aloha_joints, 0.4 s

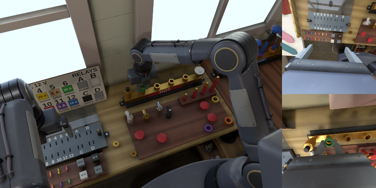R joints -24 55 -1 75 -21 60 36, 535 -6 79, 0 0 -100, 0 -100 0, 31. L joints 1 -5 -8 102 -21 80 -6, 337 350 278, 0 0 -100, 0 -100 0, 110. Torso joints 496. Base. Camera 38 193 884, 49 -19 -85, -35 -94 1
[0.015, -0.090, -0.147, 1.785, -0.364, 1.399, -0.108, 1.00, -0.415, 0.960, -0.010, 1.307, -0.364, 1.051, 0.624, 0.28, 0.496, 0.000, 0.000, 0.000]

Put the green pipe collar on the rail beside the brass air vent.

[0.015, -0.090, -0.147, 1.785, -0.364, 1.399, -0.108, 1.00, -0.411, 0.972, -0.013, 1.314, -0.367, 1.032, 0.625, 0.17, 0.496, 0.000, 0.000, 0.000]
